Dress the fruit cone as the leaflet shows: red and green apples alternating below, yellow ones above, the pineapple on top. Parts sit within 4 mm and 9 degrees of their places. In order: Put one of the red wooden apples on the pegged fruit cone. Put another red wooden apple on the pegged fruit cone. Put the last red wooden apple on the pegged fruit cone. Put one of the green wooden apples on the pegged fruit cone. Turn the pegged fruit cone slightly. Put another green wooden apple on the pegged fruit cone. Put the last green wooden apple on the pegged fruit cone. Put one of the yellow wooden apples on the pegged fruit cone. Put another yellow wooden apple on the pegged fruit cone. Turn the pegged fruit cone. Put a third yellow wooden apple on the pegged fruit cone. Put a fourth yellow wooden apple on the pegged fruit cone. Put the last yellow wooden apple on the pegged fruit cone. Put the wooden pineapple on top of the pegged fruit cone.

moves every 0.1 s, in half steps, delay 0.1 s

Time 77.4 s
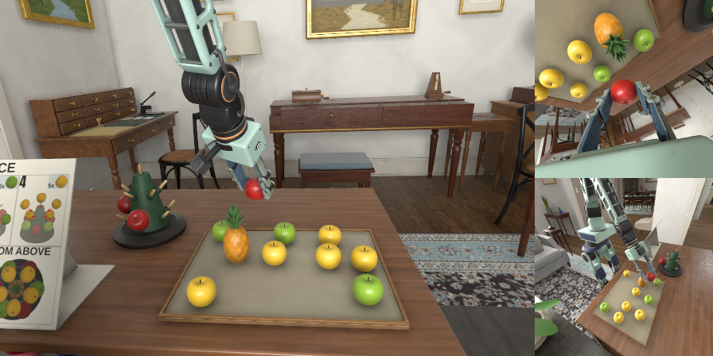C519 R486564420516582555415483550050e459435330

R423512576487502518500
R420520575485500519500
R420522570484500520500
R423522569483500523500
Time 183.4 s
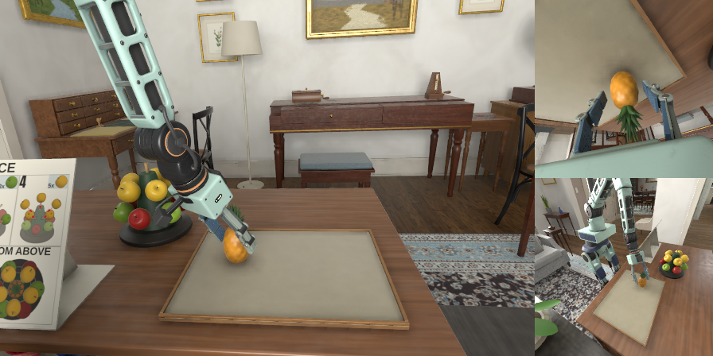C519 R476589405531587538422500563078e436444356

R501504502
hold
R500500500500500500469
hold
hold
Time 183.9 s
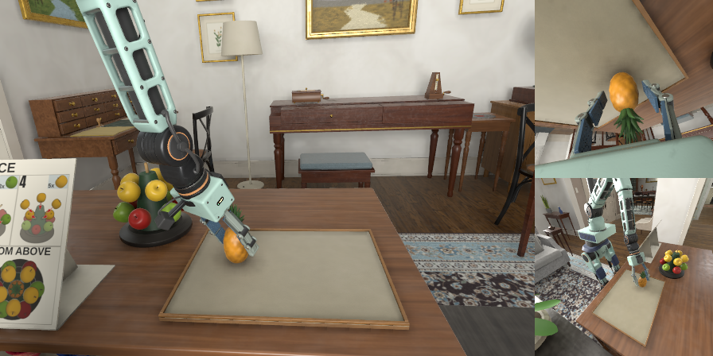C519 R476590406531587538422500563077e436446357

hold
hold
hold
hold
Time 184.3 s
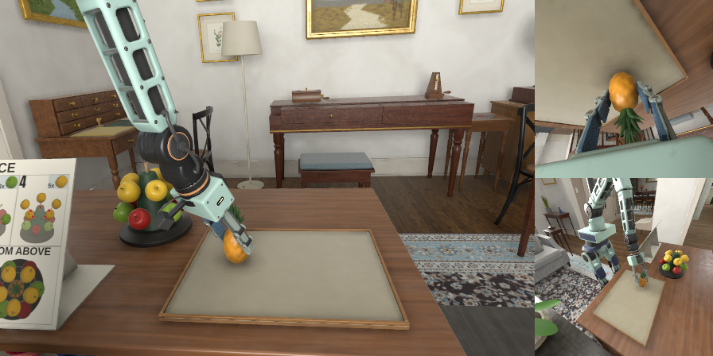C519 R476590406531587538422500563054e436446357

hold
R500476500
R494452506
R472434520500492500500
R447430537498482501500
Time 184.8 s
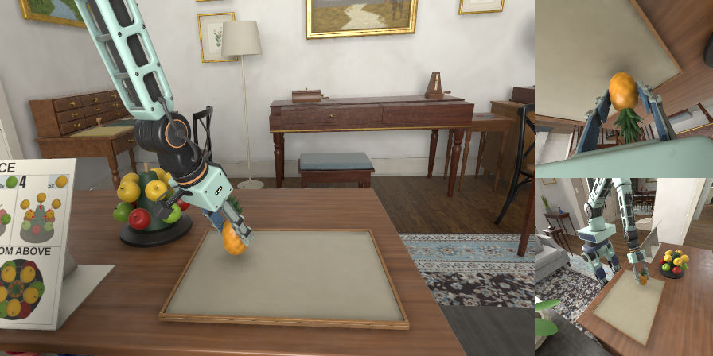C519 R475584407531587539422500562054e435442354

R434434549498478501500
R429442554498478501500
R426446556498476501500
R424446557498476501500
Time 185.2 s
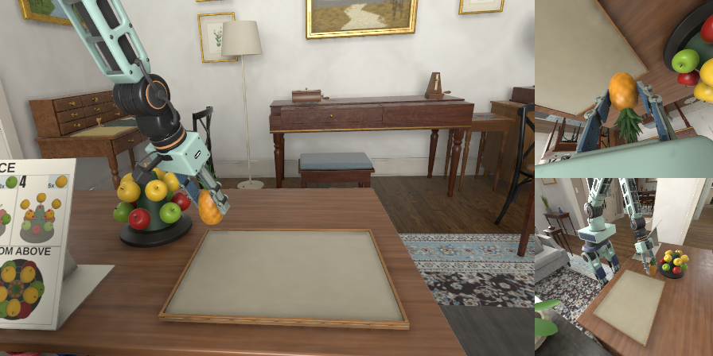C519 R461570418524588542413500549054e425433349

R424446557500476500500
R422446558500476500500
R423446555501476502500
R425444554501476502500
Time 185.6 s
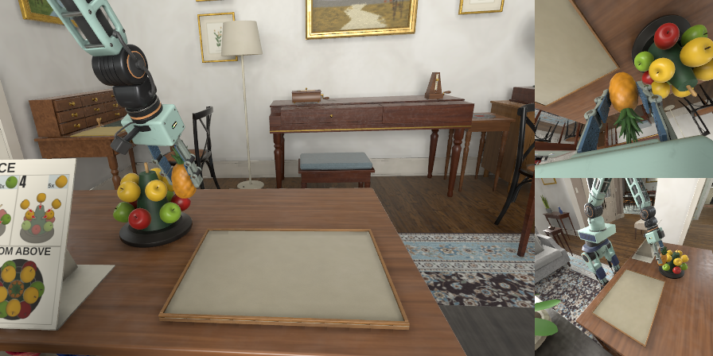C519 R445559431516588544405500533054e417429346

R426442551503476501500
R424442552502476499500
R424442552502476499500
R427446551503476501500
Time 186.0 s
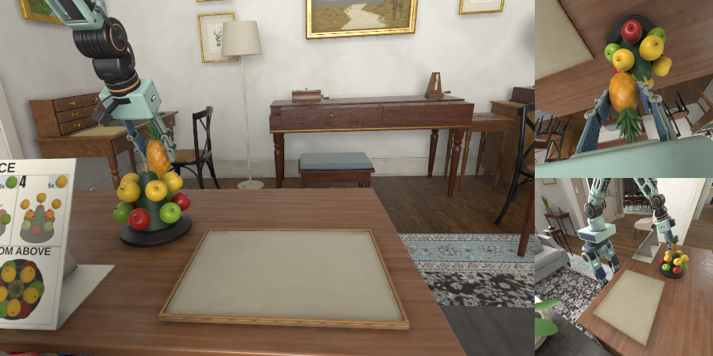C519 R429546442507588547401500515054e413427343

R445472537503484501500
R465496523503492501500
R483506511503496501500
R495500503
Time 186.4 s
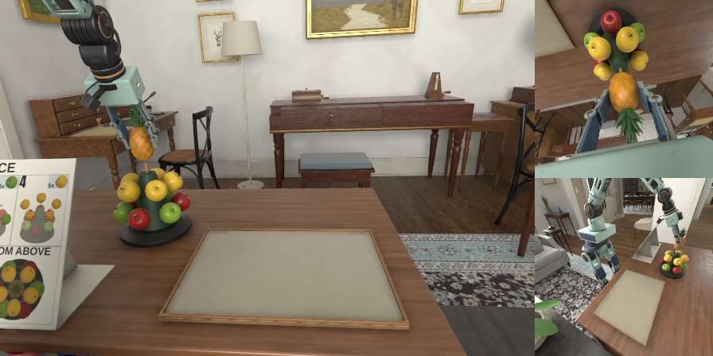C519 R418542450502587549400500505054e411428344

hold
hold
R501502502
R503504501
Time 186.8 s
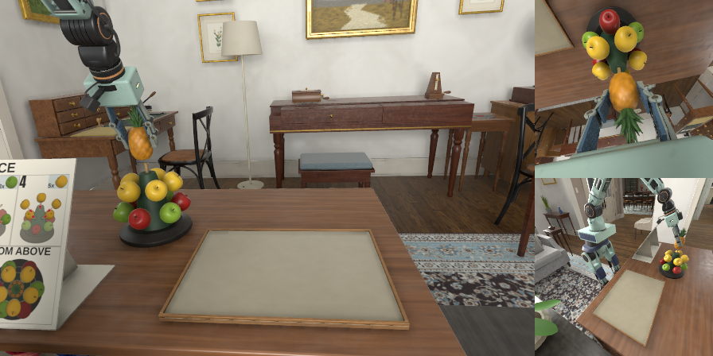C519 R418542450502587549400500504054e412428344

R504508503
R503510501
R501510502
R500510500
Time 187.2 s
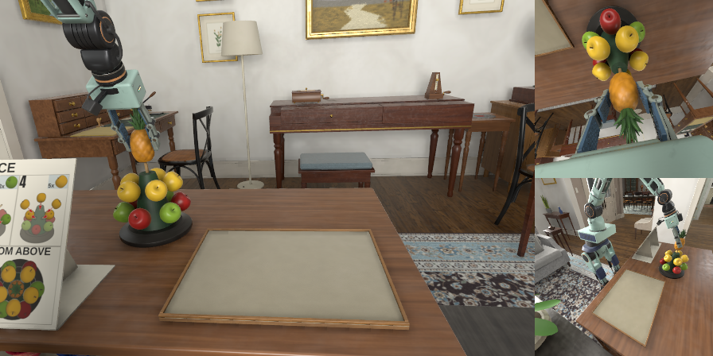C519 R419544450502587549400500505054e412429345

R500510500
R500512500
R500512500
R500512500
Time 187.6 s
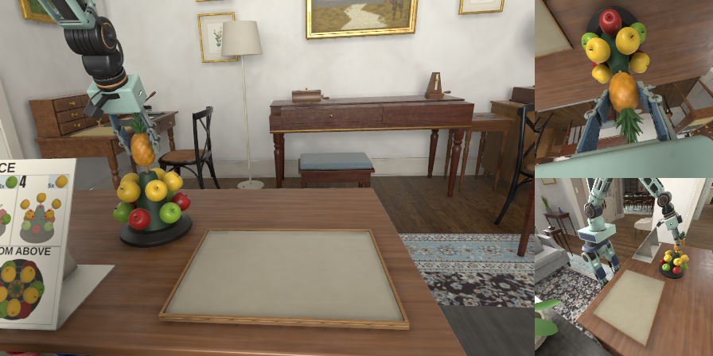C519 R419546450502587549400500505054e412430346

R500510500
R500510500
R500510500
R500512500
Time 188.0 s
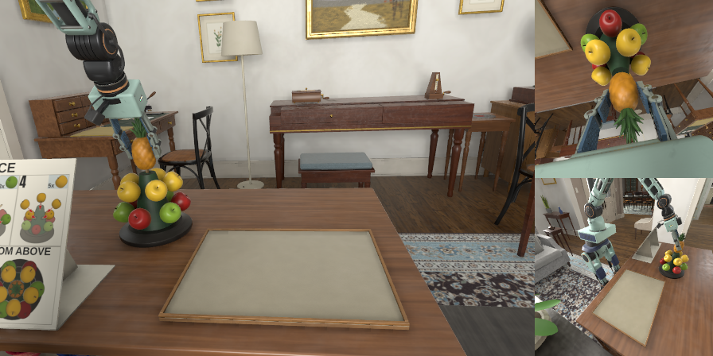C519 R419549450502587549400500505054e412431348

R500510500
R500510500
R499510498
R499512498
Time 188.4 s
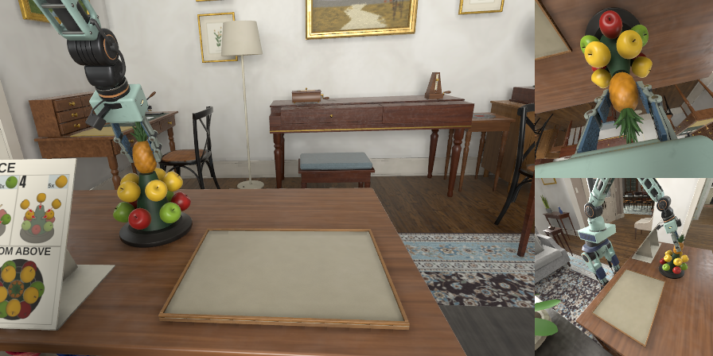C519 R419551450502587549400500505054e412432349

hold
hold
R500500500500500500500
hold
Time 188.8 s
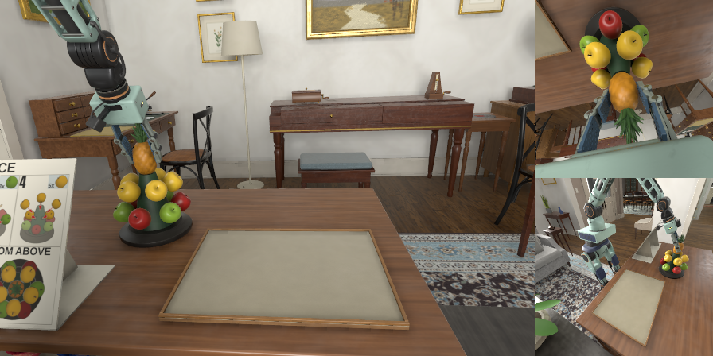C519 R419551450502587550400500505054e413432349

hold
hold
R500500500500500500513
hold
hold
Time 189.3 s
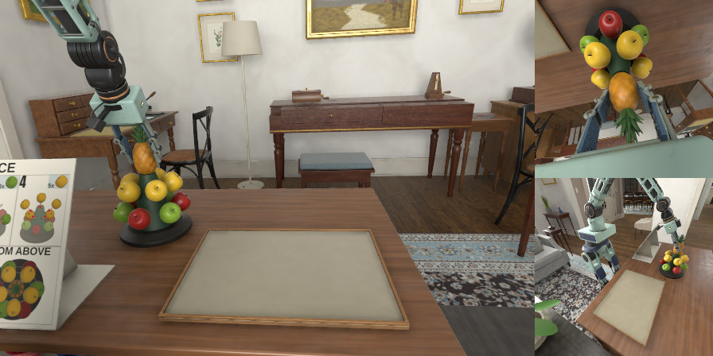C519 R419551450502587550400500505059e413432349

hold
R500500491
R498500471497500499500
R497494445
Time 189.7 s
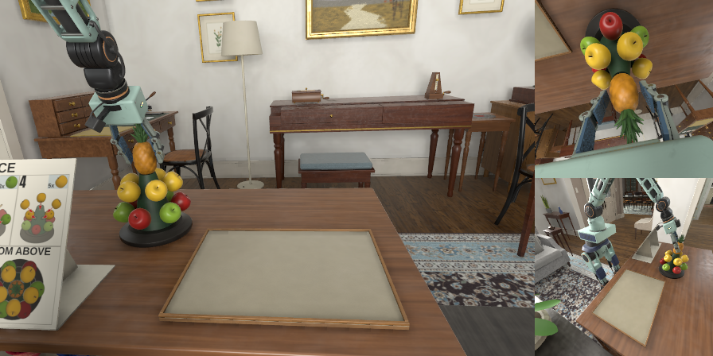C519 R419551449502587549400500505068e413432349

R497484418500500500500
R498476399501500502532
R498472394
R498476403500500500500
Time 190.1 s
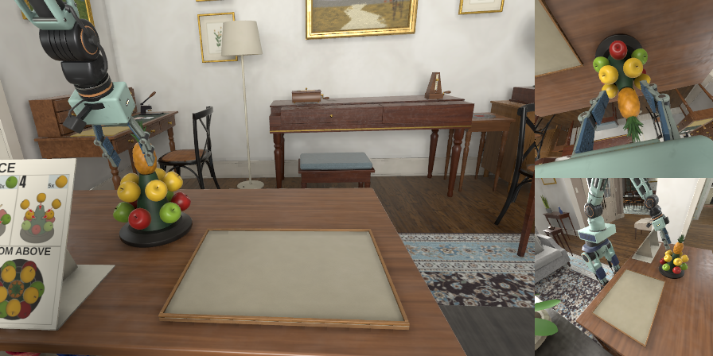C519 R418547430502587550400499504075e413423338

R498482428
R498490454
R500496479
R500500496
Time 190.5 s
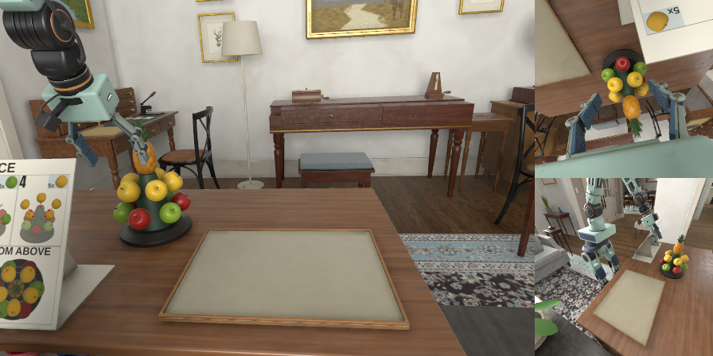C519 R417544416502586550400499505100e413416324

hold
hold
hold
hold
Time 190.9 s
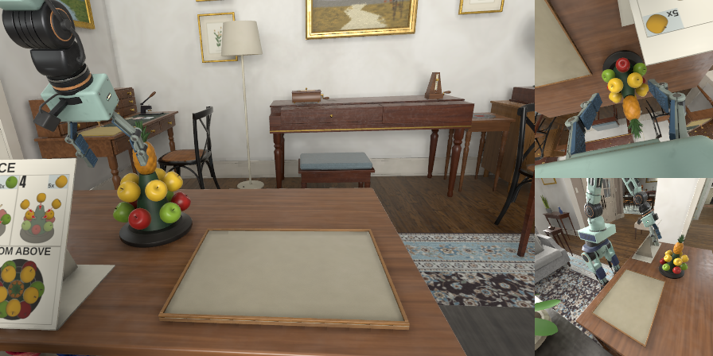C519 R417544416502587550400499505100e413416324

hold
hold
hold
hold
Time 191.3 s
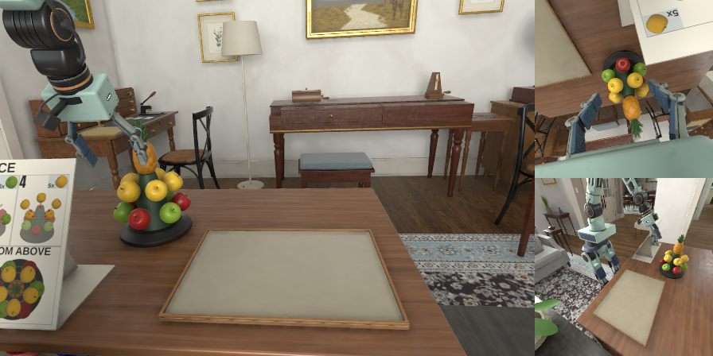C519 R417544416502587550400499505100e413416324

hold
hold
hold
hold
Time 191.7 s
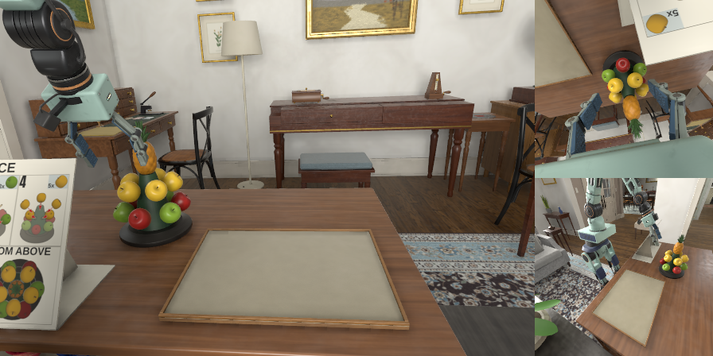C519 R417544416502587550400499505100e413416324

done
